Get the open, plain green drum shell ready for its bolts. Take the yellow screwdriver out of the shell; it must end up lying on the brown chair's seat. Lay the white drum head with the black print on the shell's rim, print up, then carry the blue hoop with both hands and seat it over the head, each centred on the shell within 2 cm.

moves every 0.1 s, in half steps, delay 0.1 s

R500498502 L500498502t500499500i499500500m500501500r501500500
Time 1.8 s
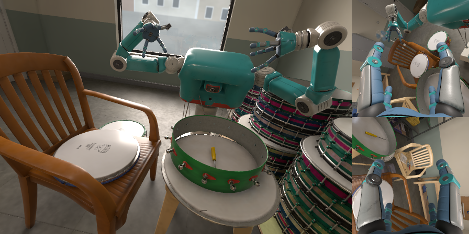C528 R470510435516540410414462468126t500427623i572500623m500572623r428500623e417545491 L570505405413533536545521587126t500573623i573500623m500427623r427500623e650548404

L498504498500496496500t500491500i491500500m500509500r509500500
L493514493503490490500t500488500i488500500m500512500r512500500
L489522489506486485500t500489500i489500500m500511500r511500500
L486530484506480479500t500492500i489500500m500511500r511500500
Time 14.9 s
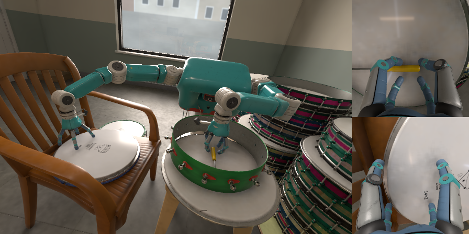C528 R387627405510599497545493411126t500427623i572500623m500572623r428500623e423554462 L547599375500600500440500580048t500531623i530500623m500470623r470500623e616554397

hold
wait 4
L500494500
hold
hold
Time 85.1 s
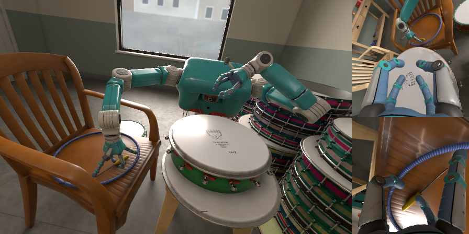C528 R448628367508599493426511567033t500477611i595500610m500523611r405500610e436559441 L546546401423557471465502594037t500525623i525500623m500475623r474500623e646553397

R517510472509500511500
R510506487505500507500
hold
hold
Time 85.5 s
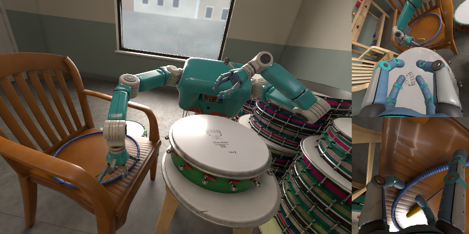C528 R452631361501600501426500567033t500477611i595500610m500523611r405500610e447562431 L546546401423557471465502594037t500525623i525500623m500475623r474500623e646553397

hold
R500510502
R500524502498500500500
R502528504
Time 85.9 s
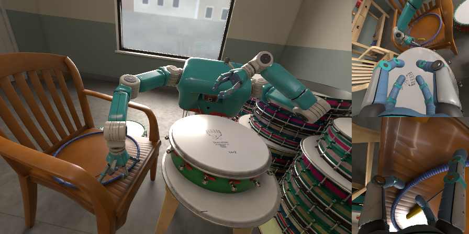C528 R452633361500600501426500567033t500477611i595500610m500523611r405500610e447562431 L546546401423557471465502594037t500525623i525500623m500475623r474500623e646553397

R502522504
R502512502
hold
R500496502
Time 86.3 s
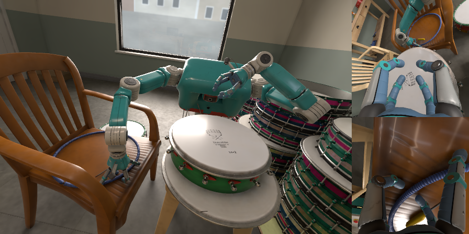C528 R452637362500600500425500567033t500477611i595500610m500523611r405500610e447565432 L546546401423557471465502594037t500525623i525500623m500475623r474500623e646553397

hold
Rt500504500m500496500
Rt500505500m500495500
Rt500505500m500495500
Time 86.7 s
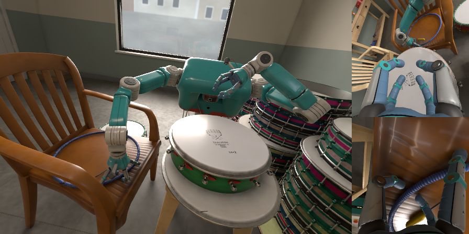C528 R452637362500600500425500567030t500478612i595500610m500522611r405500610e447565432 L546546401423557471465502594037t500525623i525500623m500475623r474500623e646553397

Rt500504500m500495500
Rt500504500m500495500
Rt500504500m500495500
Rt500504500m500495500
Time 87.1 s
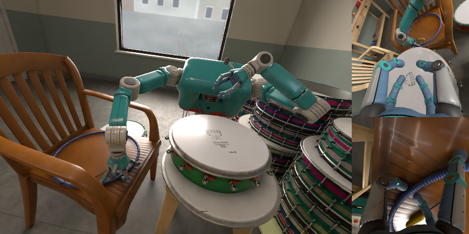C528 R452637362500600500425500567019t500484612i595500610m500516612r405500610e447565432 L546546401423557471465502594037t500525623i525500623m500475623r474500623e646553397

Rt500505500m500495500
Rt500505500m500494500
Rt500505500m500494500
R500498500t500501499i501500499m500498499
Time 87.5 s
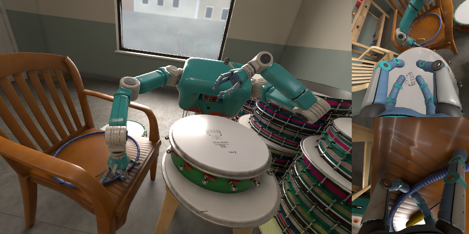C528 R452637362500600500425500567009t500489612i595500610m500511613r405500610e447565432 L546546401423557471465502594037t500525623i525500623m500475623r474500623e646553397

R502502500t500505495m500492493r501500500
R502504500t500509492i498500502m500485487r503500502
Rt500512490i495500504m500482484r505500504
R500502502t500511492i494500505m500482486r505500504
R500504502i494500505r503500503
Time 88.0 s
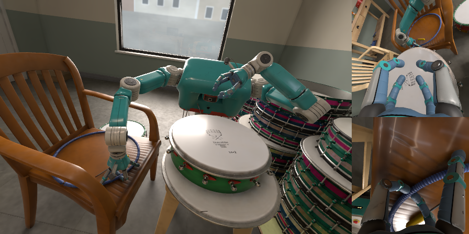C528 R452638362500600500426500567007t500490610i593500612m500510611r410500614e447565431 L546546401423557471465502594037t500525623i525500623m500475623r474500623e646553397

Rr503500502
R500506502i494500504r504500503
hold
hold
R502506502
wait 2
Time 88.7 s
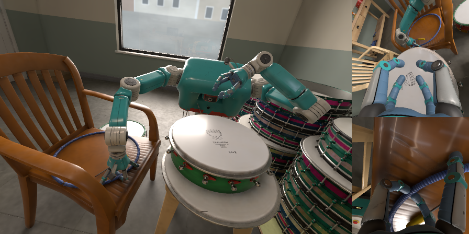C528 R452638362500600499426500567006t500490610i591500613m500510610r411500615e447565432 L546546401423557471465502594037t500525623i525500623m500475623r474500623e646553397

hold
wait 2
R502488500496500498500
R502478502495500493500
R504466500493500491500t500511491i494500504
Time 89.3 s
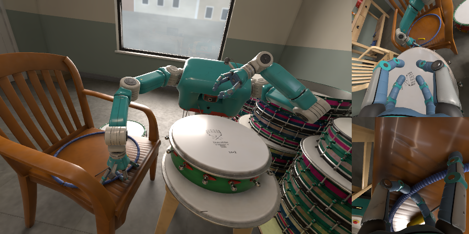C528 R452638362501600499426501567006t500490611i590500614m500510611r412500615e446565432 L546546401423557471465502594037t500525623i525500623m500475623r474500623e646553397

R506456501491500491500i494500504r502500501
R512450499491498491500
R516452500493496491500t500511490i495500503
R522460500493496493500r502500501
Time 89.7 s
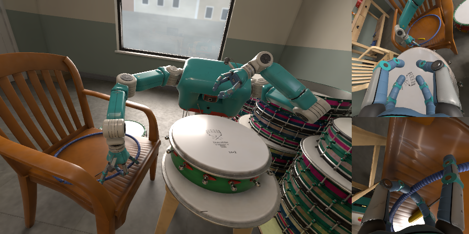C528 R453631362507600493426510566006t500490611i583500619m500510611r416500618e442562436 L546546401423557471465502594037t500525623i525500623m500475623r474500623e646553397

R522470500495496493500r504500502
R516478502496496496500
Ri498500501r504500502
Rr504500502
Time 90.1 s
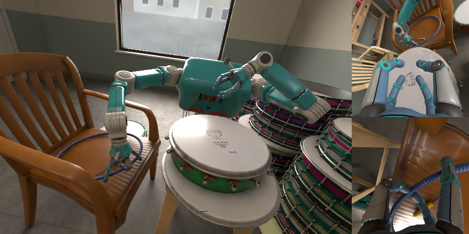C528 R457625362512599490424516563006t500490611i580500620m500510611r419500619e440559438 L546546401423557471465502594037t500525623i525500623m500475623r474500623e646553397

R500494500
R502494500
R512494501498498498500i499500500r503500501
R526496503498494496500
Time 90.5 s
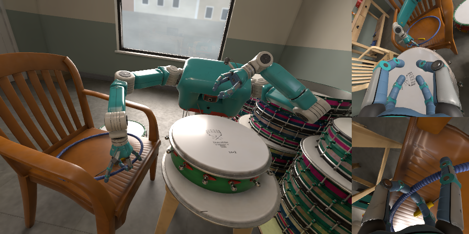C528 R458625362512599490424516563006t500490611i578500621m500509611r422500621e440559438 L546546401423557471465502594037t500525623i525500623m500475623r474500623e646553397

R538496504497492494500
R548496505497490494500i498500501
R552494506497490492500
R554494506499488492500
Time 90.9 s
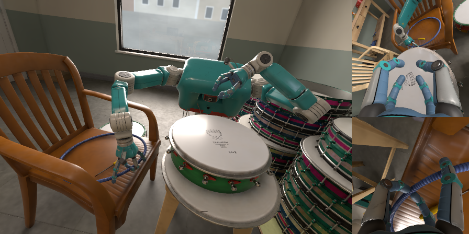C528 R465626363516598489422519559006t500490611i577500621m500510611r425500622e440560438 L546546401423557471465502594037t500525623i525500623m500475623r474500623e646553397

R552496506499488492500
R552496506499488494500
R550496506501490494500
R552498504503490494500
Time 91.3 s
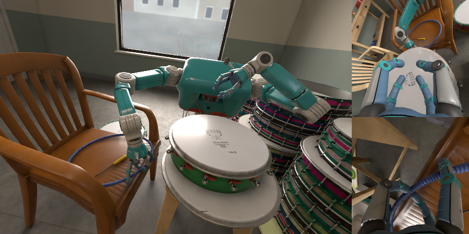C528 R476626363522597490418524552006t500490612i576500622m500510611r425500622e441561436 L546546401423557471465502594037t500525623i525500623m500475623r474500623e646553397

R550506504502490496500
R542516503502492496500
R532528504504494496500
R520534502504496496500
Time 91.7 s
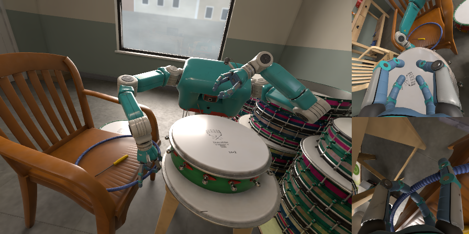C528 R486629364526596493415526547006t500490612i576500622m500510611r425500622e445564433 L546546401423557471465502594037t500525623i525500623m500475623r474500623e646553397

R510528501
R504518500502498498500
R502510502
hold
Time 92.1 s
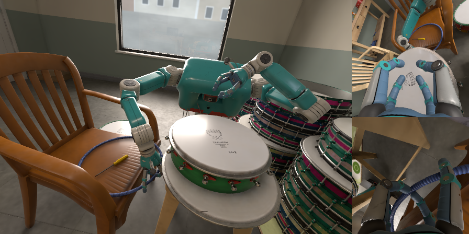C528 R489635364528596496415527545006t500491611i576500622m500510612r425500622e448567432 L546546401423557471465502594037t500525623i525500623m500475623r474500623e646553397

hold
hold
R500496500500500500500
hold
hold
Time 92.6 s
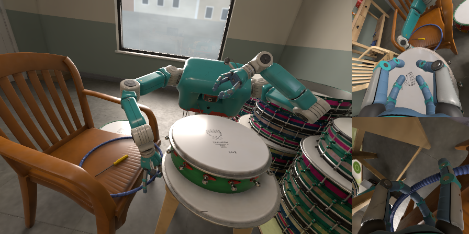C528 R489635364528596496415527545005t500491610i576500622m500509611r425500622e448568431 L546546401423557471465502594037t500525623i525500623m500475623r474500623e646553397

hold
R500494502
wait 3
Rt500510492m500484487
R500498500t500505496m500492494
Rt500499500m500499500
Rt500498500m500502500
Rt500497500m500503500
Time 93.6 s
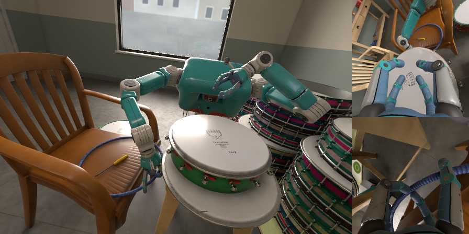C528 R489635364528596496415527545005t500491611i576500622m500509611r425500622e448568431 L546546401423557471465502594037t500525623i525500623m500475623r474500623e646553397

Rt500495500m500505500
Rt500491500i505500498m500509500r493500497
Ri510500495m500508500r486500493
Ri519500487r486500492
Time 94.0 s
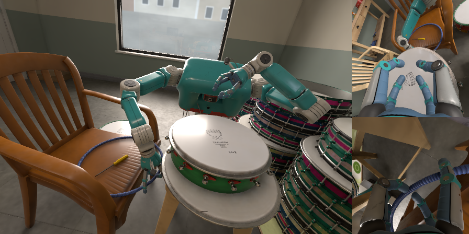C528 R489635364528596496415527545015t500485610i577500622m500514611r424500621e448568431 L546546401423557471465502594037t500525623i525500623m500475623r474500623e646553397

Ri517500487r487500491
Ri512500491
Rt500500501i505500496r493500494
Rr497500497
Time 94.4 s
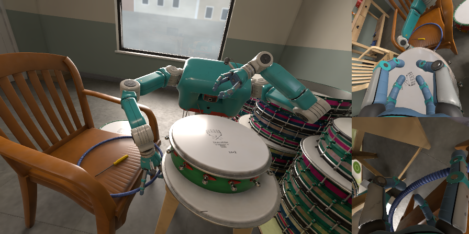C528 R489635364528596496415527545026t500480610i595500610m500519611r408500613e448568431 L546546401423557471465502594037t500525623i525500623m500475623r474500623e646553397

Rr497500497
Rr497500497
Rr498500498
R502506500502498500500
R504520498504496498500
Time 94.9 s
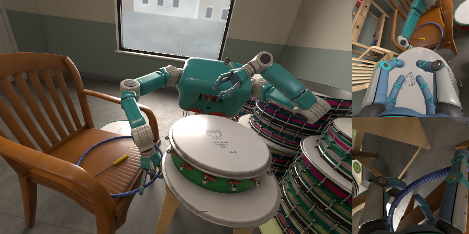C528 R489635364528596496415527545026t500480611i596500609m500520611r408500612e448568431 L546546401423557471465502594037t500525623i525500623m500475623r474500623e646553397

R506528497506496497500r496500496
R508522497504496496500i501500499
R506514499
R502506500502500498500r496500496
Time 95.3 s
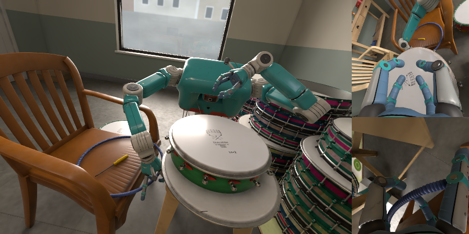C528 R491640363530595501414527543026t500480611i597500608m500520611r407500612e452571429 L546546401423557471465502594037t500525623i525500623m500475623r474500623e646553397

R500500500r496500496
Ri499500501
Rt500501500m500499500
Rt500505500m500495500r497500497
Rr498500498
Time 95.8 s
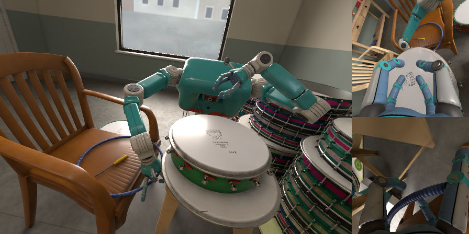C528 R491641363531595501414527544025t500481611i597500608m500519611r406500611e453572429 L546546401423557471465502594037t500525623i525500623m500475623r474500623e646553397

Rt500505500m500495500
Rt500505500m500495500
Rt500504500m500495500
Rt500505500m500495500
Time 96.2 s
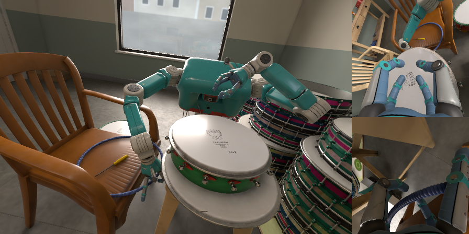C528 R491641363530595501414527544013t500487611i597500608m500514611r406500611e453572429 L546546401423557471465502594037t500525623i525500623m500475623r474500623e646553397

Rt500505500m500495500
Rt500505500m500495500
Rt500505500m500495500
Rt500505500m500495500
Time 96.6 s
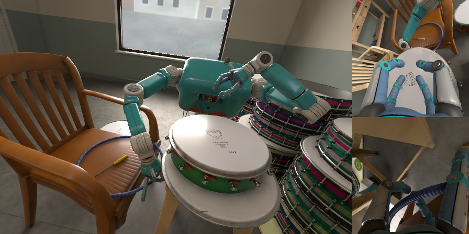C528 R491641363530595501414527544002t500493611i597500608m500508611r406500611e453572429 L546546401423557471465502594037t500525623i525500623m500475623r474500623e646553397

Rt500502499m500497498
Rt500507494i497500502m500489491r499500500
Rt500503497i495500505m500495496r505500504
Ri495500504m500496498r504500503
Ri495500504r504500503 Lt500501500i501500500m500499500r499500500
R498492502498500500500t500502499i495500504m500497498r503500502 L496498502t500503500i503500500m500497500r497500500
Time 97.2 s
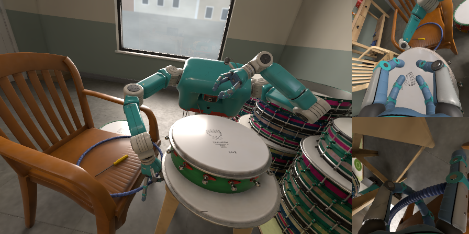C528 R491641363530595501414527544000t500496611i593500611m500505611r409500613e453572429 L546546401423557471465502594037t500525623i525500623m500475623r474500623e646553397

R494484503i495500504r503500502 L490500503500498500500t500503500
R487472505496502498500i495500503r503500502 L483502506500496500500
R481462504494504495500t500502498i497500502r503500502 L479504508500496498500
R477452505493504493500t500506495m500492494r501500501 L473506509500496498500
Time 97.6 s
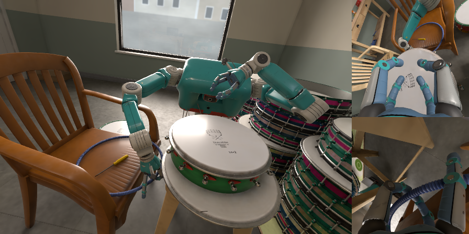C528 R489638363531595499415529544000t500495612i587500615m500505611r412500615e450571430 L544547401424557469464502593043t500528623i528500623m500472624r472500623e643553397

R477442507491504491500t500512489i499500501m500484486r502500501 L469508511500494498500
R477436509491504491500t500516484i495500503m500479478r504500502 L467508510500492500500
R479434512489504491500m500479479r505500503 L465510510498492500500
R483432512489502489500i494500503r506500503 L465510508498494498500
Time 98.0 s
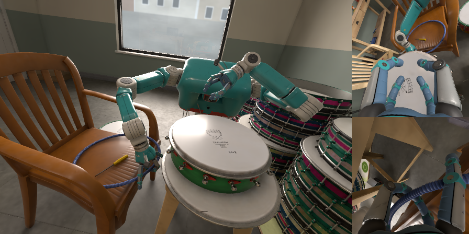C528 R485627365537593493417536544000t500497611i586500617m500504611r415500617e443566435 L537549403426558466459502591043t500528623i528500623m500472624r472500623e636552396

R484432514489500487500i494500503r506500503 L467508510500494498500
R488430515488500485500t500514486i494500503r506500503 L469508509500494498500
R490430517490498485500 L469508509500494500500
R492430517490498485500i496500502 L469508509500494500500
